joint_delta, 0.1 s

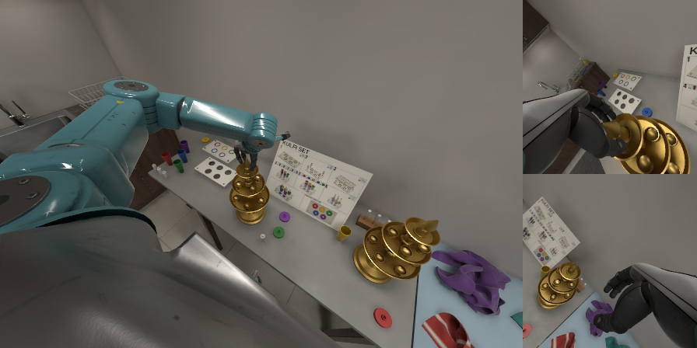R joints 44 77 -23 123 76 -80 28, 410 -346 492, 0 0 -100, 98 20 0, 42, tips 15 18 124, 24 75 125, 7 75 125. L joints 85 55 -101 113 55 -104 134, 425 350 335, 0 0 -100, -26 -97 0, 39, tips 15 -20 124, 24 -74 125, 6 -74 125. Torso joints 539. Base. Head 35 47. Camera 82 46 775, 55 39 -74, 58 -82 0

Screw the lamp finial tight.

R500500500500500500500501t500500500i500501500m500500500 L500500499500500500498491t500494500i499505500m500505500 B500500500 E499500
